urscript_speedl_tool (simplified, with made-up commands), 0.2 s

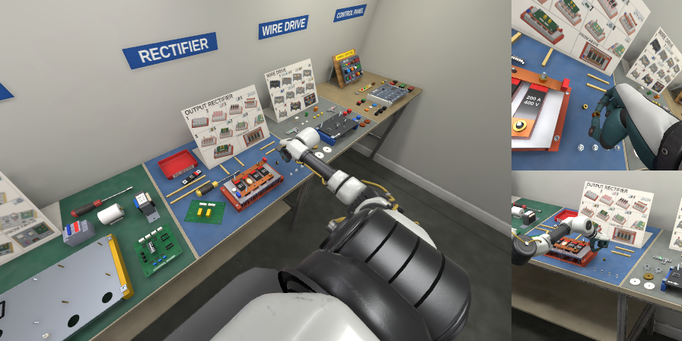R 131 619 631, -2 100 3, -35 -3 94, 3, tips 17 33 106, 18 57 108, 7 45 62, -10 42 56, -22 41 51. Base. Head -39 48. Camera 698, 0 75 67, 100 0 0

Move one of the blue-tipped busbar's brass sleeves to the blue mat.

speedl(in_tool([-0.043, 0.014, 0.202, 0.01, -0.04, 0.05]), a=5)
rq_move(255)
set_thumb([0.000, 0.000, 0.000])
set_index([0.000, 0.000, 0.000])
set_middle([0.000, 0.000, 0.000])
set_ring([0.000, 0.000, 0.000])
set_little([0.000, 0.000, 0.000])
set_base([0.000, 0.000, 0.00])
set_head([0.00, 0.00])
